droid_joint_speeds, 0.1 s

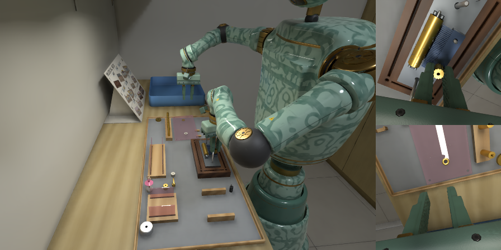R joints 99 71 -107 119 110 -91 -13, 398 -334 139, 0 0 -100, 100 -1 0, 27. L joints 69 18 -91 114 100 -113 -122, 330 22 70, 0 1 -100, -97 -25 0, 14. Torso joints 342. Base. Camera 528 703 570, -11 -86 -49, -99 11 3

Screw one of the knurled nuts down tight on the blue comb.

[0.00, 0.00, 0.00, 0.00, 0.00, 0.00, 0.00, 0.76, 0.01, 0.00, -0.01, 0.01, -0.02, -0.01, 0.01, 0.94, 0.000, 0.000, 0.000, 0.00]
